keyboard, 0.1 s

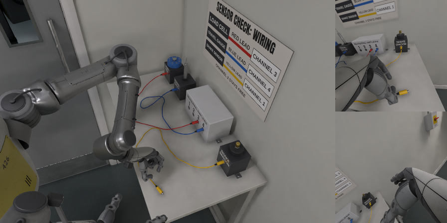R -68 565 237, 41 49 76, 87 5 -50, 104, tips 9 -10 133, 25 112 135, 7 113 135, -11 113 131. L -48 813 471, 27 92 -29, -70 -2 -71, 10, tips 17 -32 122, 18 -70 123, 7 -46 80, -11 -44 71. Camera 894, 0 71 70, 100 0 0

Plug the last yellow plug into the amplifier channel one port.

L> a1 f7 e2 x1
